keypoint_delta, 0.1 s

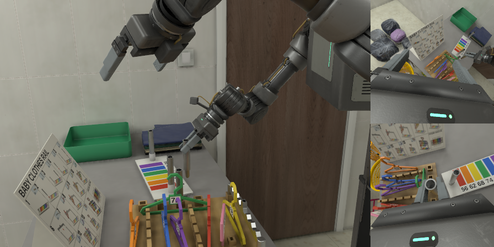R -16 417 1063, -71 69 -12, -16 0 99, 21. L -95 93 641, -54 64 54, 71 0 71, 110. Base. Camera 1472, -1 30 95, 100 3 0

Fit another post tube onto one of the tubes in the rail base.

R478464527494499526502498484 L500500500 B500500500
